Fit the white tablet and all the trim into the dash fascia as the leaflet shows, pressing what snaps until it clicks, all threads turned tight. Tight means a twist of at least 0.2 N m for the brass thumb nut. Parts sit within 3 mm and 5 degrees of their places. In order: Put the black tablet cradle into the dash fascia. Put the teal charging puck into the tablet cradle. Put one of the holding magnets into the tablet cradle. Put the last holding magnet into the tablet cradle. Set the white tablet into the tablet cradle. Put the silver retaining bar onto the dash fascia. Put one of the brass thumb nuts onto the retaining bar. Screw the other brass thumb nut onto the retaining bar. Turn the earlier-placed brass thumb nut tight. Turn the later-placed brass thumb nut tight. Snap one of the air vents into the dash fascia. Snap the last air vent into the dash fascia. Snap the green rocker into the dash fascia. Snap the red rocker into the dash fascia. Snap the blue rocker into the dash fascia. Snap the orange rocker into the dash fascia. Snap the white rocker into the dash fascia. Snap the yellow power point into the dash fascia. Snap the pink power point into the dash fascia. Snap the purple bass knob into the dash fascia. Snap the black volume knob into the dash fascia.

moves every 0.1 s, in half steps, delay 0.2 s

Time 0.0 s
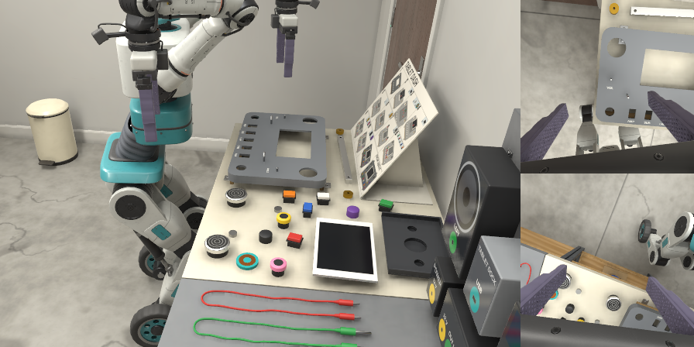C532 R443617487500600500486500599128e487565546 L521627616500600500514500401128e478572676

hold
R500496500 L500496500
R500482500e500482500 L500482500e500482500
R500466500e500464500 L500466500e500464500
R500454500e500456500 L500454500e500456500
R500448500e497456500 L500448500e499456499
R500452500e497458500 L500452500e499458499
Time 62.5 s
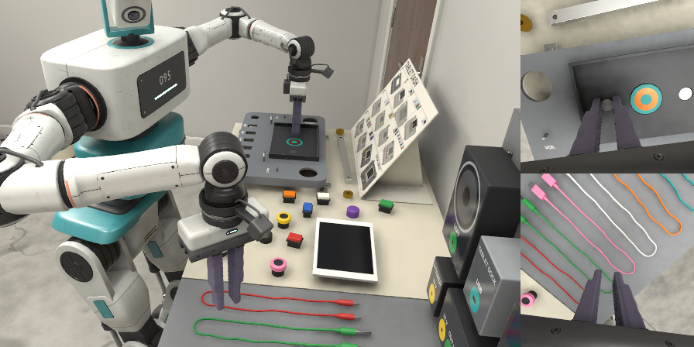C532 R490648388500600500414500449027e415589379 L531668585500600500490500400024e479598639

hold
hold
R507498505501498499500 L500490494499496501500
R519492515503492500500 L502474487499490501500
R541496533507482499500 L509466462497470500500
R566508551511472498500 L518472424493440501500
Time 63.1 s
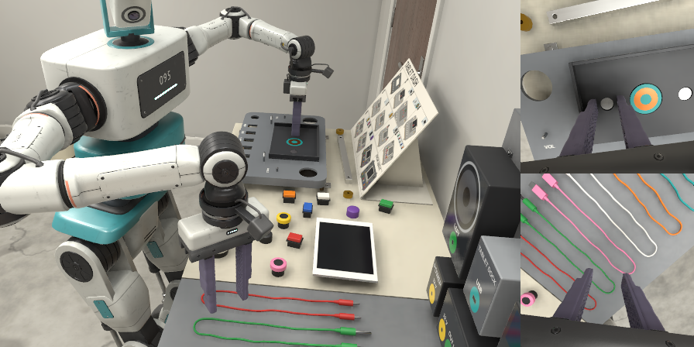C532 R491648389501600501415501448046e417589380 L531666584499600500492500400032e480597639

R583520565513464496500 L524482399490418504500e567458455
R593526572514460495500 L526492389490410507500e569454448
R593526575515460492500 L525498388491406508500
R593528575516460491500 L524502386490406509500
R594528574515460489500 L525500385488406511500
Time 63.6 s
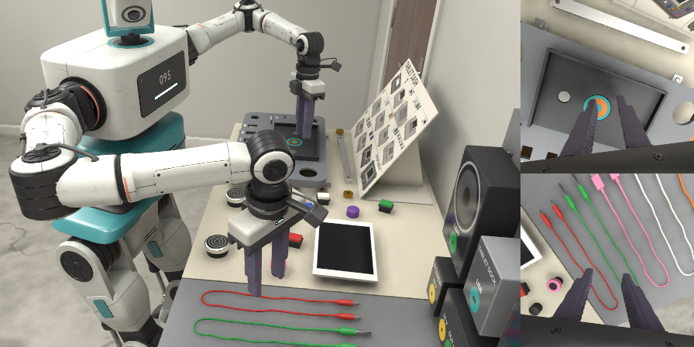C532 R511652405501599513435510425046e439590386 L536661560499600493556495417032e498586625

R596526575515460487500 L526500387490406512500e554474426
R594528574515460487500 L526500387491408514500e550476422
R592530571513462485500 L526500387489408515500e543484423
R579532560512468486500 L526500387489406518500e539488418
R556534544508478490500 L526498387491408519500e534490415
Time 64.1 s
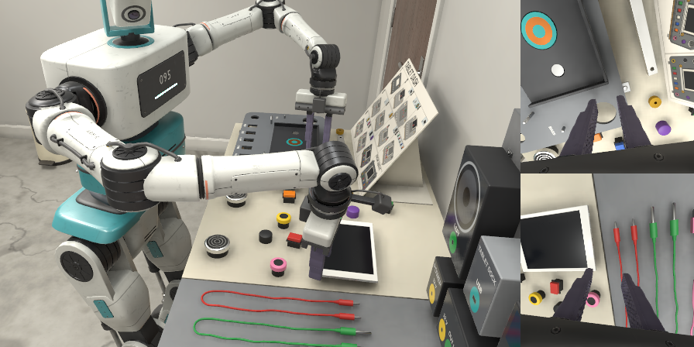C532 R537660426503596528470527409046e463597404 L543661528497599483600502492032e513580604

R533532524505486493500 L525498385492408521500
R517524509 L525500385492408524500
R507514502 L526500387492410524500
R501506499499500499500 L528502388492410527500
L524512399493420525500
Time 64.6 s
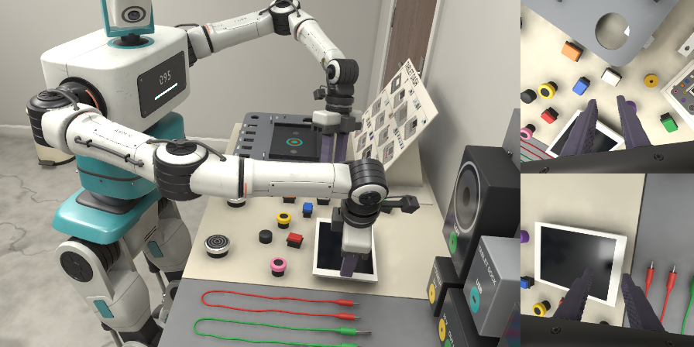C532 R549668435504594534486534407046e471602415 L550661494496596473561524576032e520579578

L519530423495440518500
L512536454497462511500
L508530482497482506500
L504516496
L503506500
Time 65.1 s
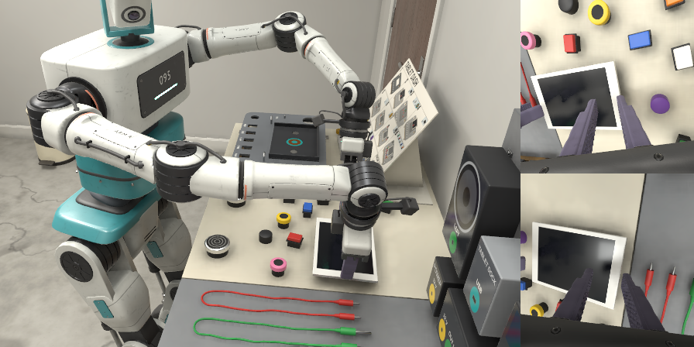C532 R549668434504594534487534407046e471602415 L554667476495594467513534593032e522585562

hold
hold
L500500500500500500514
hold
hold
hold
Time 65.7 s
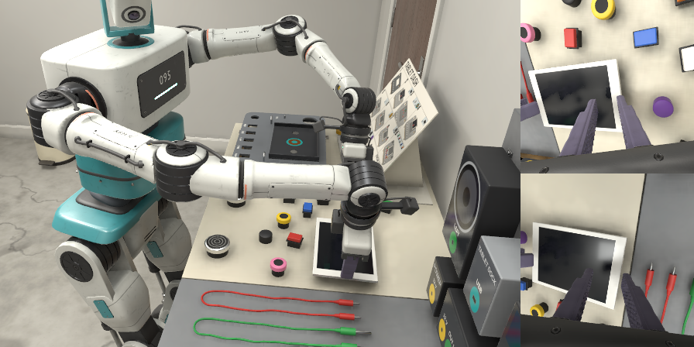C532 R549668434504594534487534407046e471602415 L554668476495594466513534593033e522586562

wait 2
R500508500 L500508500
R501522501501500499500 L501522501499500499500
R501532501 L501532501e502508496
R500534503 L500534500
R501526507 L499526496
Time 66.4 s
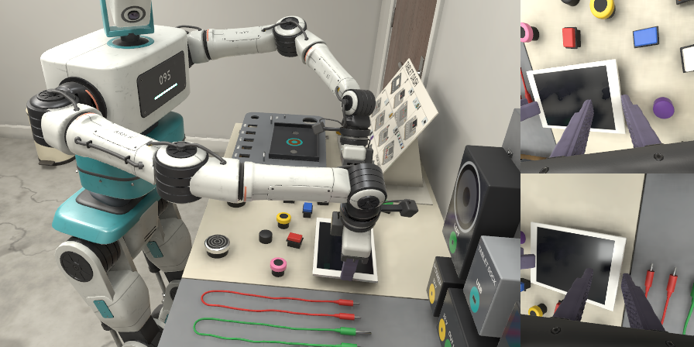C532 R549671434505594534487534407046e471604415 L554671476495594466513534593046e522587561

R502512511 L499514490
R501502516 L498502486
R501500516 L496498484
R502498517 L498498483
R503498521 L497498479
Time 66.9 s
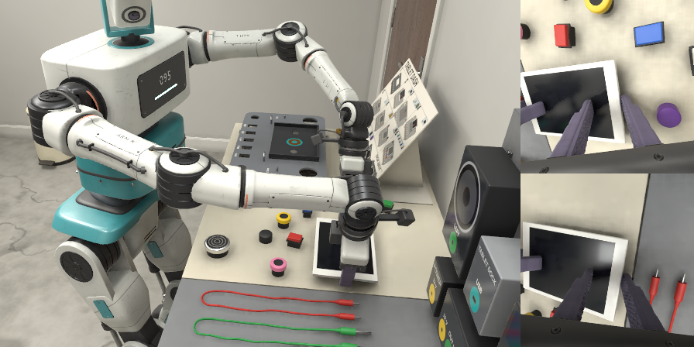C532 R549676437505594534487534407047e471606416 L554676474496594466513534593047e522589559

R505498526 L497498476
L495498477
hold
hold
R502482528 L494482478
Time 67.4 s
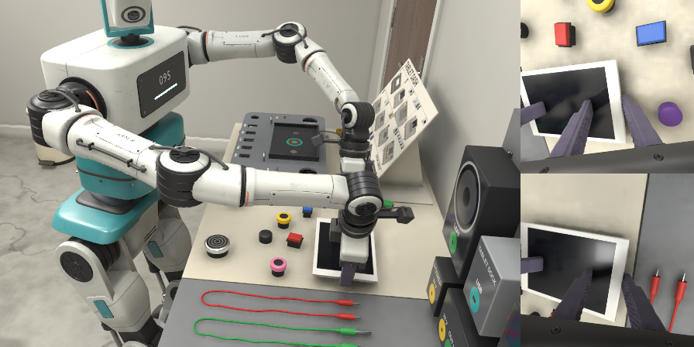C532 R549676437505595531486532406048e471605416 L554676474496595469513531594048e522589557

R500464535 L492464483
R492446553507500499500 L483446499
R481440574507502499500 L477438519493504501500
R472450596509502498500 L470448541493506501500
R467464612510502499500 L461464558
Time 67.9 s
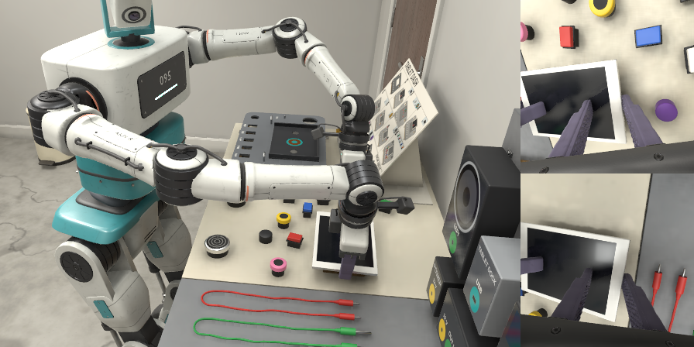C532 R548668440505595530485531406049e469601412 L553669477496595469514531594048e521583563

R463472620510502499500 L456470565493504501500
R461474623510504499500e497484497 L457472566493508501500
R459476621510504499500 L457474566493508501500
R459474621509504498500 L455474566493506501500
R458476623510504499500 L455476566491506502500
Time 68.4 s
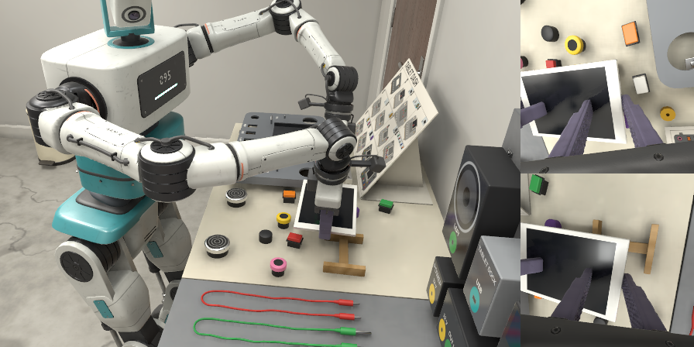C532 R538661463506595530480531407049e466596409 L544661499494595470519531593048e517575588

R461474623510504499500 L457474566491508502500
R461474623510504499500 L457474566493508501500
R461474623509504498500 L456474567493508501500
R461476623510504496500 L456474567491508502500
R461478623511504498507 L455476566491508502500
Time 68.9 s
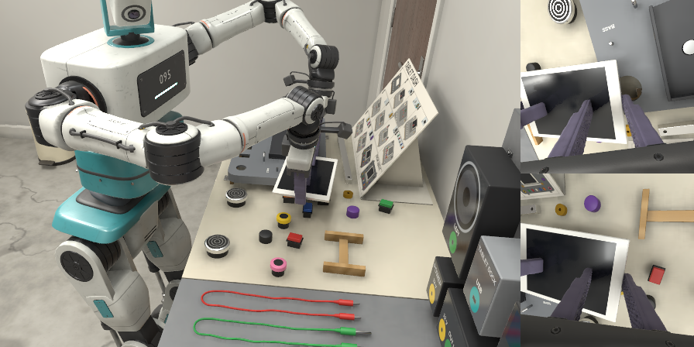C532 R526656488508595529475530408049e470591415 L535656524493595470524530592049e506577613

R462476621510504499500 L455476566491508502507
R459474621509506498500 L455476566491508502500
R459476621510506496500 L455476566491508502500
R462478619510504496500 L455476563491506502500
R470482606509502498500 L460484551490506504500
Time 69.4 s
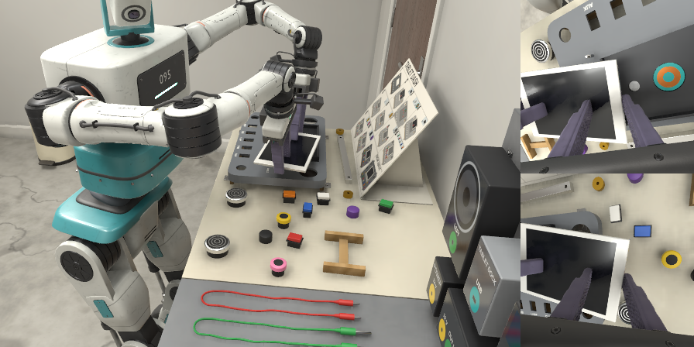C532 R515651514510595528470530409050e476585428 L525651549491595471529530591049e488588633

R476490590510502499500e512486557 L464492535490506504500
R486498567e507494537 L472498514
R495502548e506506522 L480502496
R501500537510500496500e505508514
L488500478
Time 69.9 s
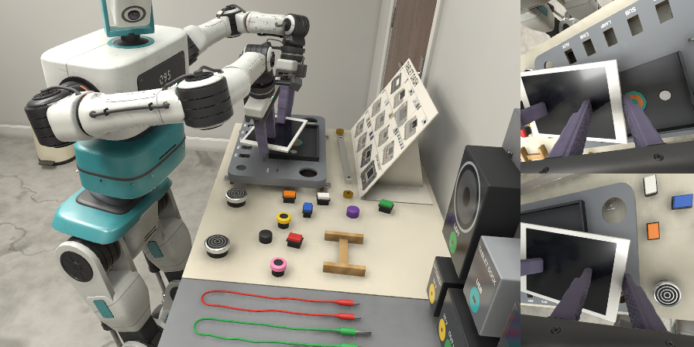C532 R507650530511595528467530410050e479581439 L519649565490595472532530590049e477598640

R504496529
hold
R506494527
B500500501
B500500503
B500500505
